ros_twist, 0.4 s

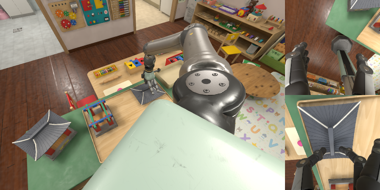R 426 -609 111, -1 2 -100, -91 40 1, 33, tips 0 -26 145, 23 102 129, 0 25 147, -23 103 129. L 404 267 443, 0 0 -100, 0 -100 0, 126, tips 0 76 145, 23 -74 147, 0 -74 147, -23 -74 147. Base. Head -55 53. Camera 96 -63 835, 34 -49 -80, -82 -57 0

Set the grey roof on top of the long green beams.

right_twist: {linear: {x: 0.001, y: -0.004, z: -0.003}, angular: {x: -0.01, y: -0.01, z: 0.00}}
right_gripper: {position: 0.034}
right_thumb: {thumb_x: 0.000, thumb_y: 0.000, thumb_z: 0.000}
right_index: {index_x: 0.000, index_y: 0.000, index_z: 0.000}
right_middle: {middle_x: 0.000, middle_y: 0.000, middle_z: 0.000}
right_ring: {ring_x: 0.000, ring_y: 0.000, ring_z: 0.000}
left_twist: {linear: {x: 0.000, y: 0.001, z: 0.000}, angular: {x: 0.00, y: 0.00, z: 0.00}}
left_gripper: {position: 0.126}
left_thumb: {thumb_x: 0.000, thumb_y: 0.000, thumb_z: 0.000}
left_index: {index_x: 0.000, index_y: 0.000, index_z: 0.000}
left_middle: {middle_x: 0.000, middle_y: 0.000, middle_z: 0.000}
left_ring: {ring_x: 0.000, ring_y: 0.000, ring_z: 0.000}
cmd_vel: {linear: {x: 0.000, y: 0.000}, angular: {z: 0.000}}
head: {pan: 0.00, tilt: 0.00}
